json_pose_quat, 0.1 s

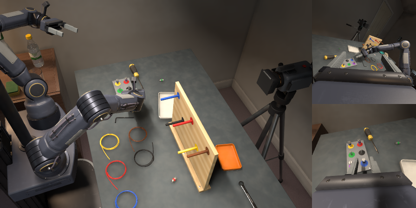R 516 82 78, 17 82 -54, 98 -20 0, 34. L 285 335 328, 70 -70 -12, -62 -69 39, 110. Base. Camera 249 -909 1123, 25 62 -75, 93 -36 2
{"right": {"position": [0.516, 0.082, 0.078], "rotation": [0.303, -0.682, -0.553, -0.371], "gripper": 0.034}, "left": {"position": [0.285, 0.335, 0.328], "rotation": [0.371, 0.735, -0.141, 0.549], "gripper": 0.110}, "base": [0.000, 0.000, 0.000]}

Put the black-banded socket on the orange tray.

{"right": {"position": [0.516, 0.094, 0.060]}, "left": {"rotation": [0.370, 0.735, -0.142, 0.550]}}
